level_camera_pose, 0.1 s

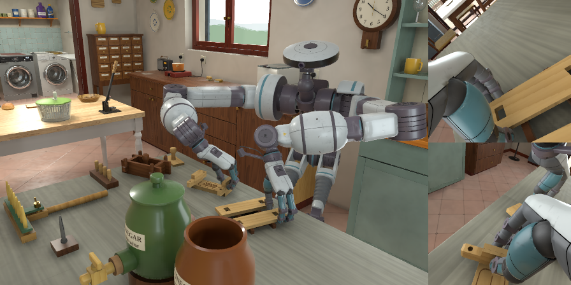R 57 568 1188, 19 95 24, 83 -2 -55, 10, tips 21 41 153, 31 71 155, 6 73 154. L 213 587 998, 0 100 0, -41 0 91, 52, tips 22 -21 153, 30 -93 154, 6 -93 154. Base. Camera 619, 0 33 95, 100 -1 0
R514642547519595524583498445010t500500500i500500500m500500500 L553647499500600500459500591052t500500500i500500500m500500500 B500500500

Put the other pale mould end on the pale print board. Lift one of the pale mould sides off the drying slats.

R514642547519595524583498445000t500499501i499501500 L552640501497600507462492592037t502473495i500517497m500509498
